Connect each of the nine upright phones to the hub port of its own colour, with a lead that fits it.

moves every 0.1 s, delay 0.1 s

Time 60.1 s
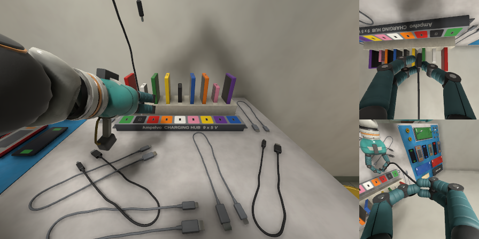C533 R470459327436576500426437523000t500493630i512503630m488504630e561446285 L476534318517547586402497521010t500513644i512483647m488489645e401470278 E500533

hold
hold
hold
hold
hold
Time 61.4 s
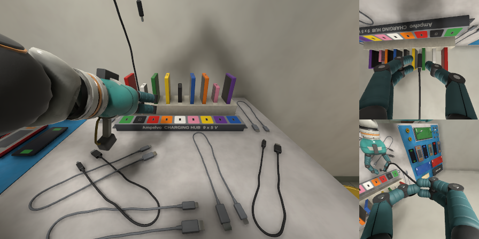C533 R470459327436576500426437523000t500493630i512503630m488504630e561446285 L476534318517547586402497521024t500521645i512480647m488481646e401470278 E500533

L500501498
Lt500495500i500506500m500505500
L500500499t500495500i500506500m500506500
Lt500495500i500506500m500506500
Lt500495500i500506500m500506500
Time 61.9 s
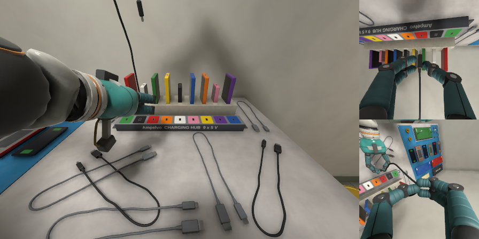C533 R470459327436576500426437523000t500493630i512503630m488504630e561446285 L476535318517547586402497521010t500514645i512488647m488487647e401470278 E500533

Lt500495500i500506500m500506500
Lt500499499i500502499m500502499
Lt500486493i500512494m500512494
Lt500472483i500522488m500522488
Lt500465475i500528483m500528483
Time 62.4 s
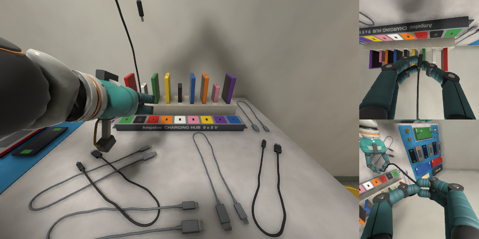C533 R470459327436576500426437523000t500493630i512503630m488504630e561446285 L476535318517547586402497521003t500511645i512492647m488491647e401470278 E500533

Lt500467477
Lt500470480i500526485m500525486
Lt500475485i500522488m500521489
Lt500477487i500520490m500519491
hold
hold
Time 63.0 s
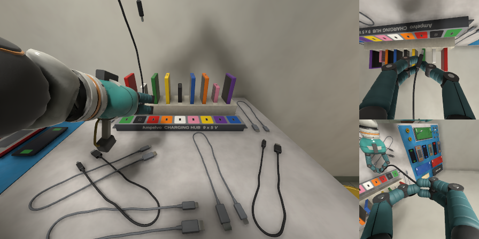C533 R470459327436576500426437523000t500493630i512503630m488504630e561446285 L476535318517547586402497521000t500509644i512492646m488493646e401470278 E500533

R503505500499501499500 L497502504500499498500
R507511500497503499500 L494503508500497495500
R512521501495507498500 L489506515501495491500
R517528502493509498500 L486509521502493488500
R520533501491510498500e523514500 L484515525502492487500
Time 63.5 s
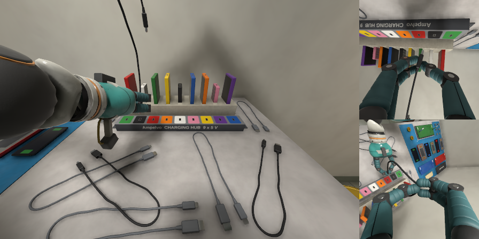C533 R473466327437578500426440531000t500493630i512503630m488504630e564449285 L472537323516545588401506515000t500509644i512492646m488493646e399472276 E500533

R521534501491511497500e524514499 L483519526502493487500
R521534501492511497500e522515499 L486520523502494489500
R521536502491511497500e520517499 L490521517501496492500
R520533502492510497500e519514497 L496516512
R519530501493510497500 L499512507
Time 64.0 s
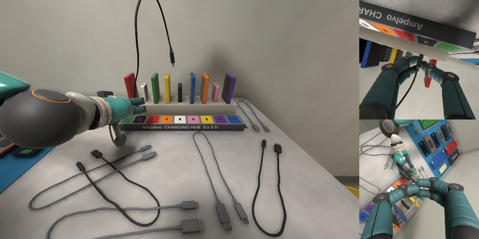C533 R485484328441581500432451554000t500493630i512503630m488504630e576457285 L466546334515540591403525505000t500509644i512492646m488493646e395481272 E500533

R515523501494508498500 L500506502500500500500
R509516500496505499500
R504507500
L500500500
hold
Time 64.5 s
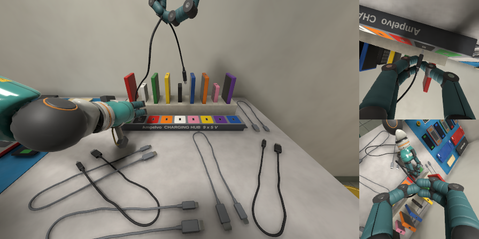C533 R490493328443582500437456564000t500493630i512503630m488504630e582462284 L466549335515540591403525505000t500509644i512492646m488493646e395483272 E500533

hold
hold
hold
hold
L500501500500499499500
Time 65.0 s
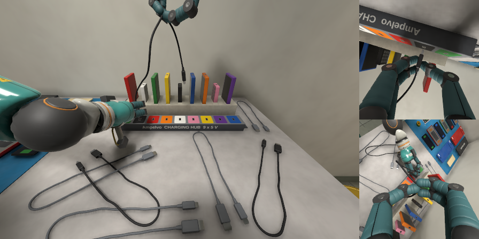C533 R490493328443582500437456564000t500493630i512503630m488504630e582462284 L466549335515540591403525505000t500509644i512492646m488493646e395483272 E500533

L501503501499498499500
L501505501
L500505501
L499506500
L499505499
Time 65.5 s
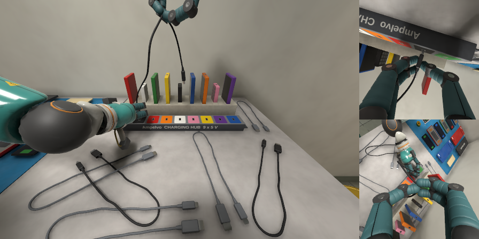C533 R490493328443582500437456564000t500493630i512503630m488504630e582461284 L466550336514540591403526503000t500509644i512492646m488493646e396485273 E500533

L499505499t500475485i500521488m500520489
Lt500472483i500524487m500523488
Lt500469480i500526485m500525486
Lt500468478i500527484m500527485
hold
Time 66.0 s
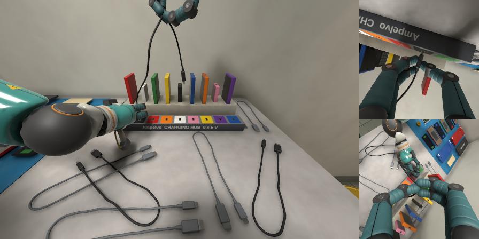C533 R490493328443582500437456564000t500493630i512503630m488504630e582462284 L466551336514540591403526503000t500509644i512492646m488493646e396486273 E500533

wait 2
L499507499
L499511499e504504501
L499514499
L498516499
hold
